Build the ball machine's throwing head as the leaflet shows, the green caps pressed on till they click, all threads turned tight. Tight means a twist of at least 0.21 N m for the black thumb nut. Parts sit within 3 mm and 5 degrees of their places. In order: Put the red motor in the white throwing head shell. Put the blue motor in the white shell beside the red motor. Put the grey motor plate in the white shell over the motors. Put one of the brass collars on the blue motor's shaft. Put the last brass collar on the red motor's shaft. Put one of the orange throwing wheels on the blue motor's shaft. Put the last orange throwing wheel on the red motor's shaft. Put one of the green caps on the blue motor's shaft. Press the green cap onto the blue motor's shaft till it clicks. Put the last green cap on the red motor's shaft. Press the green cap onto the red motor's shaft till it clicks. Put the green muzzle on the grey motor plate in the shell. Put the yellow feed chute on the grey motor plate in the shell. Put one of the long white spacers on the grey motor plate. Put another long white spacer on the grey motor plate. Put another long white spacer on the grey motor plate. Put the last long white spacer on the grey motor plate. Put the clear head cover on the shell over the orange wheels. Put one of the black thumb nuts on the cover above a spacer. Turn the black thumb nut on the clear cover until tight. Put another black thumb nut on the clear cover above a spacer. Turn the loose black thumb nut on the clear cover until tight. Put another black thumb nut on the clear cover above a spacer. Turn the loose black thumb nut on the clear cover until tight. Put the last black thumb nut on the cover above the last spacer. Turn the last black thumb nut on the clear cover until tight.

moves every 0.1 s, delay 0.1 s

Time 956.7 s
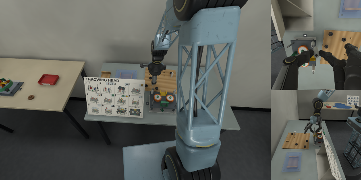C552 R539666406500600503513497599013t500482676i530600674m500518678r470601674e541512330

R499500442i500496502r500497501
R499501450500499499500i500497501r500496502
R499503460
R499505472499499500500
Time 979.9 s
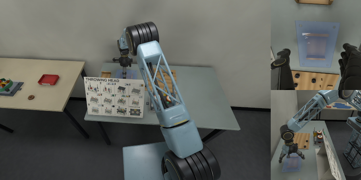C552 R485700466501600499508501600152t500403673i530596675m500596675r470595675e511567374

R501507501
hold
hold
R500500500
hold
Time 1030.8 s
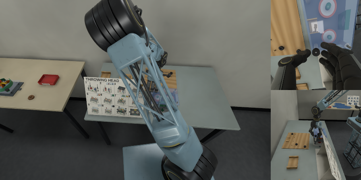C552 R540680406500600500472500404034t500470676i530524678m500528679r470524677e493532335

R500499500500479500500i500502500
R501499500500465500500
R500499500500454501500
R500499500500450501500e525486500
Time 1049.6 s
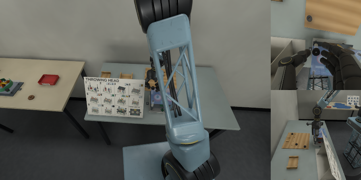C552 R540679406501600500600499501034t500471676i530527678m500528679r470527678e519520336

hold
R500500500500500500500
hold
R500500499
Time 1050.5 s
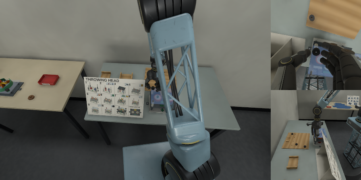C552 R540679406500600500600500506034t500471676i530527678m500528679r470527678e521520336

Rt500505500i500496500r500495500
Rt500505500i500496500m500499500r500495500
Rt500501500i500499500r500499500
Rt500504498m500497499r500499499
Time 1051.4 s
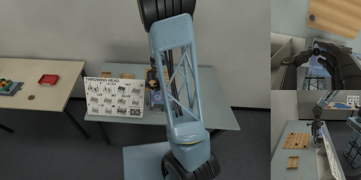C552 R540680406500600500600500506022t500478675i530518676m500524678r470517676e521520336

Rm500491497
R501500500500506500500m500490497
R501501500500515500500
R500501500500528500500t500510497
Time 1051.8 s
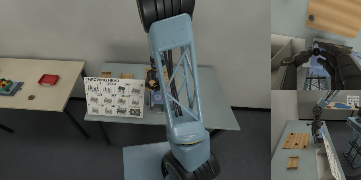C552 R540680406500600500600500500022t500478675i530517676m500524678r470515676e520520336

R500501501500541500500
R500501501500549500500
R501501500500552500500
R501501500499552500500e469513499
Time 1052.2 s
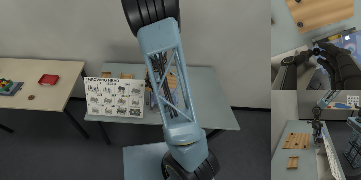C552 R540680406500600500583500444022t500479675i530517676m500524678r470515676e513522336

R501501500499551499500
R501501500499551499500m500490497r500499500
R501501500500551499500
R501501500500548500500
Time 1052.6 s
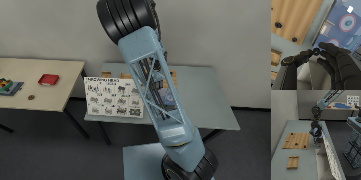C552 R540679406500600500523500403022t500479675i530517676m500524678r470515676e501527335

R501501499500539500500
R501501499500528500500i500499500m500489497
R500501499500515500500
hold
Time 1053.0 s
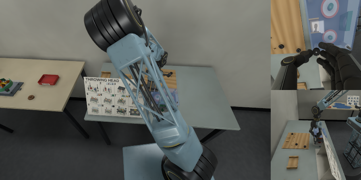C552 R540679407500600501472501404022t500479675i530516676m500524678r470514676e492532335

hold
Rt500509497m500490497
R500501499t500504499m500496499
Rt500499500m500501500
Ri500501500r500501500
Rt500499500i500502500m500501500
Rt500499500m500501500r500502500
Rt500498500i500503500m500502500r500503500
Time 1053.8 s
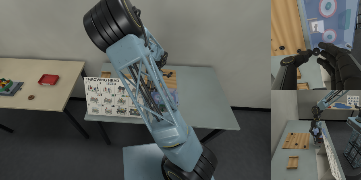C552 R540680407500600501471500404025t500477675i530517676m500525678r470515676e492533335

Rt500496500i500505500m500504500r500505500
Rt500495500m500503500
Rm500501500
Rt500498500i500503501m500499500r500505501
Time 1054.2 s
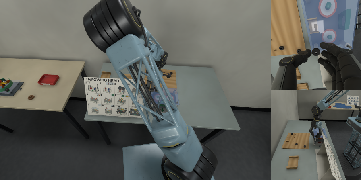C552 R540680406500600500471500404032t500473675i530521676m500529678r470519676e492533335

R500499500500493500500i500504501r500506501
R500499500500483500500i500504502r500506502
R500499500500470500500t500499500
R500499500500458500500i500502501r500503501
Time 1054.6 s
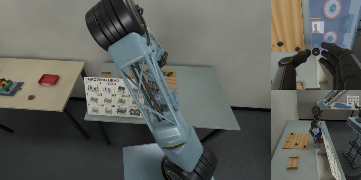C552 R540680406500600500488500401033t500472675i530525677m500528678r470525677e493532335

R500499500500451500500
R500499500500450500500i500501500
R500499499500450500500
R500499499500450500500
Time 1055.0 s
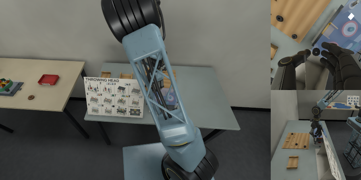C552 R540679406500600500555500416033t500471675i530526678m500527678r470527678e503526335

R501499499500450501500
R501500500500449501500
R501500500500452501500
R500499499500462500500
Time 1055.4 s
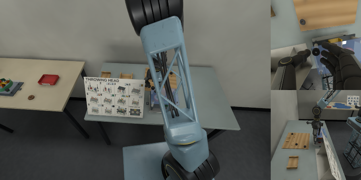C552 R540679406500600500597500476033t500471675i530527678m500527678r470527678e515521336

R500499499500475500500
R500500500500489500500
hold
hold
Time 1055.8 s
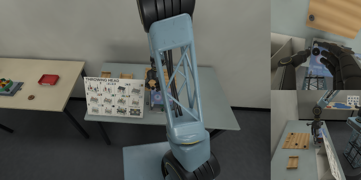C552 R540679406500600500600500506033t500471675i530527678m500527678r470527678e520520336

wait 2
Rt500502500i500497500m500496500r500497500
Rt500504500i500495500m500495500r500495500
R500501499m500494500
Rt500504501i500495500m500495500r500495500
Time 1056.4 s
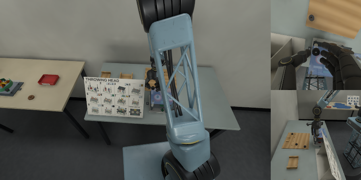C552 R540679406500600500600500506030t500472675i530525678m500525678r470525678e520520336

R500500500t500504501
Rt500499500i500501500m500499499r500499500
Rt500502499i500499500m500497499r500499500
Rt500507497i500497499m500495498r500497499
Rt500511496i500494498m500492498r500495498
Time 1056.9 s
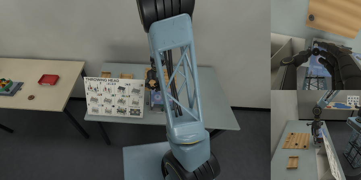C552 R540680406500600500600500506024t500475676i530521678m500523678r470521678e520520336

hold
Rt500510497i500496499m500491498r500495499
R500500500500499500500m500490497
Ri500498500
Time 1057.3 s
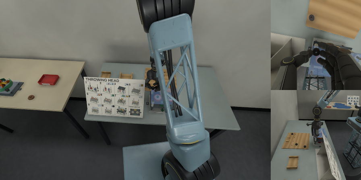C552 R540680406500600500600500506021t500478675i530515676m500522679r470515676e520520336

Rt500509497i500498500m500489497
R500500500500505500500t500508497
R500500500500514500500t500507498m500491498
R500501500500526500500t500506498i500501500r500501500
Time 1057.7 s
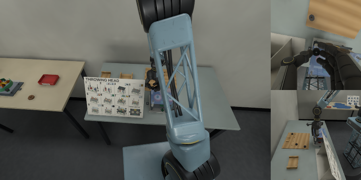C552 R540680406500600500600500504020t500479675i530514676m500522679r470514676e520520336

R500501500500540500500t500505499i500502501
R500501500500549500500t500504499m500492498r500502501
R500501500500551500500t500503499i500502501r500502501
R500501500500551500500t500503499m500493498r500502501e470512499
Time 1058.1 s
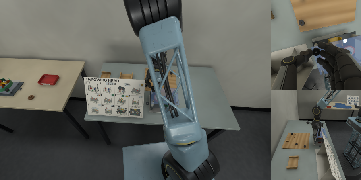C552 R540680406500600500588500453021t500478675i530515677m500522679r470514676e513522336

R500501500500551499500t500502499i500502500m500494498
R500501501500551499500r500502500
R500501501500551500500m500494498
R501501500500548500500t500504499m500493498r500500499
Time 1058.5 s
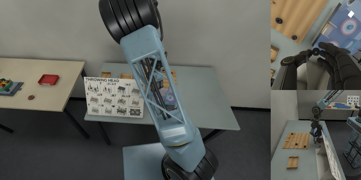C552 R540680406500600500533500406022t500477675i530516677m500522679r470516677e501527335

R500501500500540500500t500507498i500498499m500491497r500498499
R500501500500529500500t500509497i500497499m500490497r500497499
R500501500499515500500t500510497r500497500
Ri500498500
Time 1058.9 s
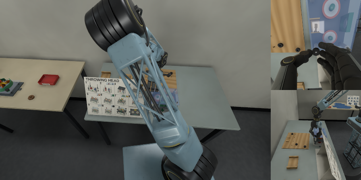C552 R540680406500600501476500403021t500478675i530516676m500522678r470516676e492532335

Rt500508497
R500500499500500500500t500507498m500491497
Rt500505499i500501501m500492498r500501501
Rt500503499i500502501m500493498r500502501
Rt500502499m500495498r500502500
R500501500t500501500i500500499m500499500r500500499
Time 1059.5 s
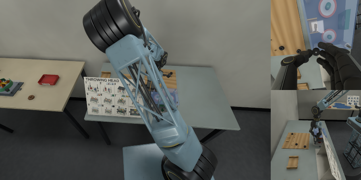C552 R540680406500600500471500404021t500478676i530515677m500522679r470515677e491533335

Rt500501500i500499499m500501500r500499499
Rt500500499i500500499
Rt500499500i500501500m500501500r500501500
Ri500502500m500501500
Rt500496500i500504500m500504500r500504500
Rt500493500i500509501m500505500r500509501
Rt500492500i500510501m500503499r500510501
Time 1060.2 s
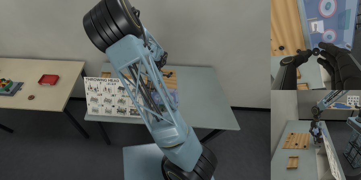C552 R540680406500600500471500404027t500475675i530517676m500525679r470516676e491533335

Rt500496500r500508501
Rt500499500i500505501r500505501
hold
R500500500500498500500t500501500
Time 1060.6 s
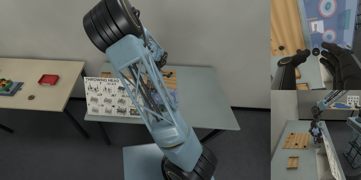C552 R540680406500600500471500404034t500470676i530526678m500527678r470526678e491533335

R500499500500489500500r500501500
R500499500500478500500
R500499500500465500500
R501498500501455500500
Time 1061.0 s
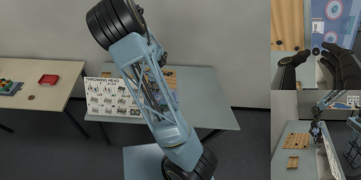C552 R540680406500600500493500400034t500470676i530527678m500527678r470527678e494532335

R500498499501451500500
R500499499500450500500
R500500499500450500500
R500500500500450501500
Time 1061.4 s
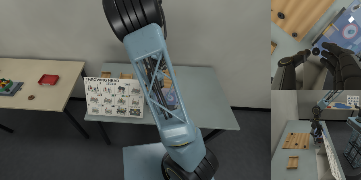C552 R540679406501600500561500421034t500470676i530527678m500527678r470527678e504526335

R501499499500449501500
R501500499500448500500
R500500500500456500500
R500500500500467500500
